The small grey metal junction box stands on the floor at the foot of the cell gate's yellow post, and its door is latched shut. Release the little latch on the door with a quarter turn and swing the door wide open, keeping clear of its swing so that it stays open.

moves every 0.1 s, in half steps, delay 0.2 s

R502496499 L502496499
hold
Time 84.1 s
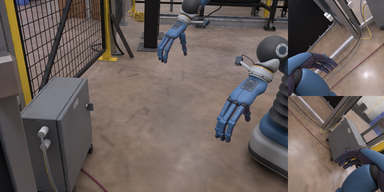C528 R537610554500600500424500435116t515473639i523611642m506611642r489611637e622518665 L568615420500600500576500565116t515527639i523389642m506389642r489389637e701606427

Rr500488501
Rr499450491
Ri501500500r500427464
Rr502437437
Rr502470444
hold
Rr501500491
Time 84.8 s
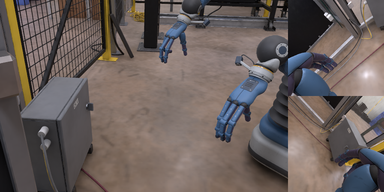C528 R537610554500600500424500435116t515473639i524611642m506611642r490532589e622518665 L568615420500600500576500565116t515527639i523389642m506389642r489389637e701606427

hold
R493500494502498506500t500503501i500496500m500496500
R484506483507496510500t500507502i500493500m500493500
R471516467512494517500t500510502i500490500m500490500 L500498500
R455522452516490526500t500511502i500490500m500489500
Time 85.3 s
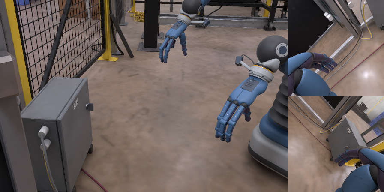C528 R536610554499600501424500435116t515473639i524610642m506610642r491531571e622519664 L568615420500600500576500565116t515527639i523389642m506389642r489388637e701606427

R447528442520488531500t500510504i500489500m500489500
R445530439521488533500t500510502i500489500m500489500
R447530438518488531500t500511500i500489500m500489500
R447532438518486531500t500511498i500490500m500489500
R446534436518486531500t500501498i500490500m500489500
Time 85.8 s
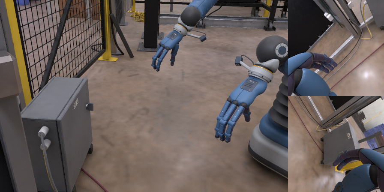C528 R523617542476596514431494428089t515489644i524593642m506593642r491531571e611537655 L568615420500600500576500565116t515527639i523389642m506389642r489388637e701606427

R444534437520488531500t500501500i500489500m500489500
R444534437520488531500t500503498i500489500m500489500 L501496502
R445534439518488531500t500508499i500489500m500489500e485580426
R446536441518486531500t500507501i500495500m500495500
R447536442518486531500t500508501i500495500m500495500 L502496499
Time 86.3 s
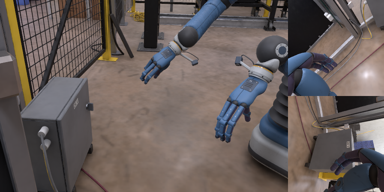C528 R506626526448582526442490419065t515496643i524576642m506576642r491531571e604560637 L568615420500600500576500565116t515527639i523389642m506389642r489388637e701606427

R446534445518488531500t500509501
R446534449518488531500t500511501
R446534451520486531500t500501500i500498500e499554426
R448534455520486531500t500509501i499495498m500495498r500501498e500548428
R448530461518488531500t500501500i499500500m501500500r500501500e502546429
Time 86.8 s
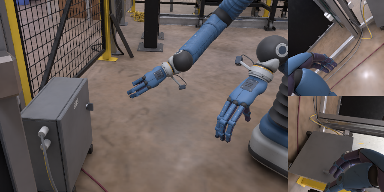C528 R490635510425558531455489411044t515509644i524568642m506568642r491531571e603578617 L568615420500600500576500565116t515527639i523389642m506389642r489389637e701606427

R451530467518488531500t500505500i500502500m500501500e505544430
R451528471520486531500t500506501i500499500m500499500r500499500e502538434
R451526478520486531500t500502500i501501500m500501500r500499500e495528439
R459520485518488527500
R470514491513492520500
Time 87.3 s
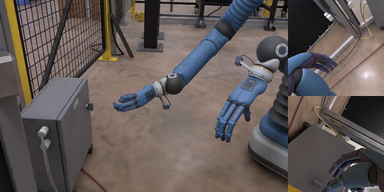C528 R474643499408525529469496405034t515517645i523566642m506566641r491531570e602591595 L568615420500600500576500565116t515527639i523389642m506389642r489389637e701606427

R482506495507494512500
hold
hold
hold
hold
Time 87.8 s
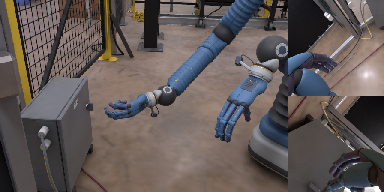C528 R467645497404510525475500403037t515515644i524567642m506567642r491531570e600592591 L568615420500600500576500565116t515527639i523389642m506389642r489389637e701606427

hold
hold
R501492502
R501490502
hold
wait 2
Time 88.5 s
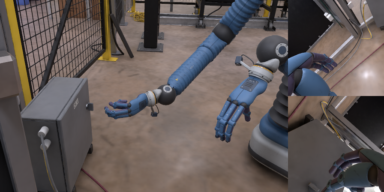C528 R468645497404511525475500403037t515515644i524567642m506567642r491531570e600591592 L568615420500600500576500565116t515527639i523389642m506389642r489388637e701606427

R483500505t500503500i500498500m500498500
R465504511t500505500i500496500m500496500
R452504514501502502500t500505500i500496500m500496500
R447506514t500504500i500496500m500496500
R447504514t500504500i499499500m500499500
R455502513t500513500i499495498m500495498r500501497
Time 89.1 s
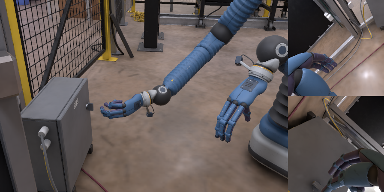C528 R461646499404510525474500403029t515520644i524564642m506564642r491531570e596591590 L568615420500600500576500565116t515527639i523389642m506389642r489389637e701606427

R465500511t500502500i500498500m500498500r500501500
R473498507t500503500i500497501m500496501r500500501
R483496505t500502499i500498501
R493496503i500496500m500496500
R498496501t500499500i500495500m500495500
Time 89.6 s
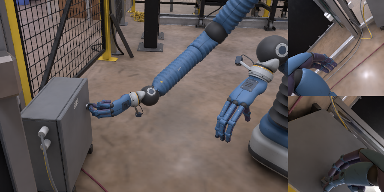C528 R450648502404510526474500403018t515527645i524560642m506560642r491532570e588589586 L568615420500600500576500565116t515527639i523389642m506389642r489389637e701606427

Ri500496500m500495500
R499494498i500496500m500495500
Ri500495500m500501500
R500494500498500501500
R500494500489500500500t500508500i499497499m500495498r500500499
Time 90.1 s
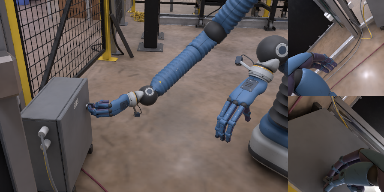C528 R449648502404510526474500403013t515526644i524554642m506554642r491531571e588588586 L568615420500600500576500565116t515527639i523389642m506389642r489389637e701606427

R501494502479500502500t501523498i498492495m499488495r500501497
R501492502467500503500t503537495i497486493m499483492r500500496
R501492502459500505500t503538494i497485492m499483491r500500496
R499492503450500506500t504538493i497485493m499480489r500501496
R499492503444500507500r500501496
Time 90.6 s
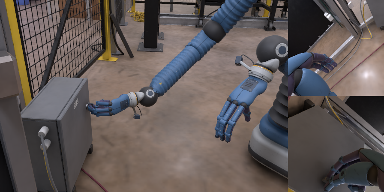C528 R449648502404513524474486404008t514529644i523551641m506554642r491532568e586587587 L568615420500600500576500565116t515527639i523389642m506389642r489389637e701606427

R499492503441500506500t505537493m496479489r500501496
R499492503441502506500t506537494i496488495r500501497
R497492503441502506500t508537494m494477488r500501497
R498490505440502506500t509537494r500501497
R498490505439502505500
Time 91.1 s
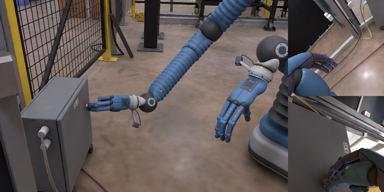C528 R449648502403518515477441423006t511531644i524548641m507555643r491533562e582586585 L568615420500600500576500565116t515527639i523389642m506389642r489388637e701606427

R498494505441504504500i497487494m503480489r500501498 L502498499
R498494505441504506500
R498496505441504506500t504539493i497486493m505483490r499502499
R498496505441502506500
R498496505441502504500t502539492
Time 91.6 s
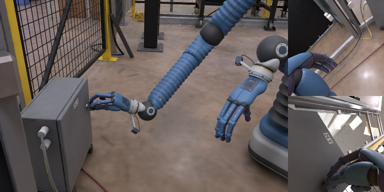C528 R449648502402519504481408465006t516529645i523550642m500551642r491535558e582589576 L568615420500600500576500565116t515527639i523389642m506389642r489389637e701606427

R497496503445504504500
R497496503451504504500
R497496503460502502500i496489495m495481490
R497496503468502501500
R497496503482502499500t507539493i497490495m494480489 L501496502
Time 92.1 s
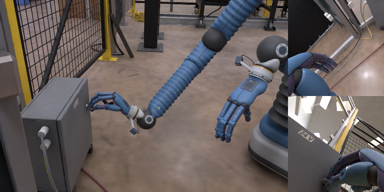C528 R449648502401514495485402514006t513530645i524548641m511553642r490536558e582592564 L568615420500600500576500565116t515527639i523389642m506389642r489389637e701606427

R498496505493502499500
hold
hold
R511496504503504497500t509539493i498491496
R526496500505510496500
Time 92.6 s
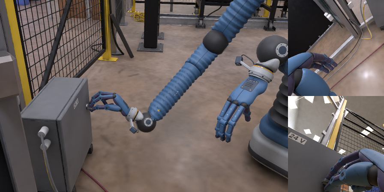C528 R449648502401512493487405528007t512529644i523548640m500555643r490536558e582593560 L568615420500600500576500565116t515527639i523389642m506389642r489388637e701606427

R546496491507514495500m505476486 L502496499
R562496482509518496500
R568496475511520495500
R566494471513520494500t503529496i498491496m499483491e550526485
R554496474511516495500t501509500i499497499m498494498 L500496500
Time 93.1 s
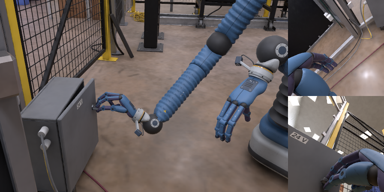C528 R460648500401514505488403522006t515530644i523549641m507553642r490536558e591597561 L568615420500600500576500565116t515527639i523389642m506389642r489389637e701606427

R542496477507512497500t499499500i500499500m498502501
R527496486506508498500i500500499
R520496491504504498500t500499500i500500499m499503500
R516496502502498499500t500499500i500500499m499502500
R519496509502492499500t500497500i499502500m499504500
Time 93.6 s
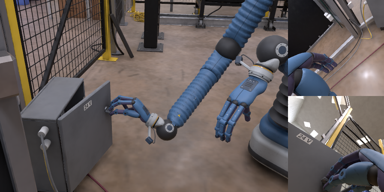C528 R471648495403516518487402515010t515528645i523551642m506554643r490536558e599601559 L568615420500600500576500565116t515527639i523389642m506389642r489388637e701606427

R526494519505484496500t500493500i500509500m500507500r500498503
R532490530506478493500t500494500i500510500m501505500r501497507
R531480546505472491500t500497500r501496508
R522470556507466491500t500499500i500502501r501498508
R505462563507464491500r500499506
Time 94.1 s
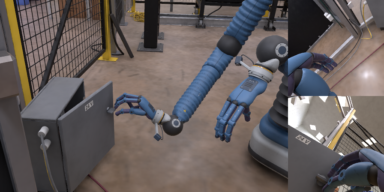C528 R476648498402519509482402511022t515522645i523559641m505561643r491534561e602599572 L568615420500600500576500565116t515527639i523389642m506389642r489388637e701606427

R489458561507464491500
R471458554507464491500 L502498499
R457460547507466491500
R444466533507466491500
R438470518509464490500
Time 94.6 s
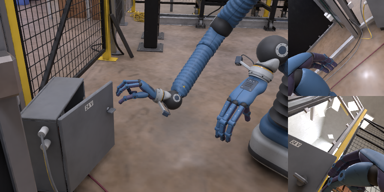C528 R475639513407530477471405496024t515522645i523561642m506561643r491532570e594579610 L568615420500600500576500565116t515527639i523389642m506389642r489389637e701606427

R436476499509464490500
R442478481507466491500
R453484468507470491500
R468488461507474491500
R500492465504482494500
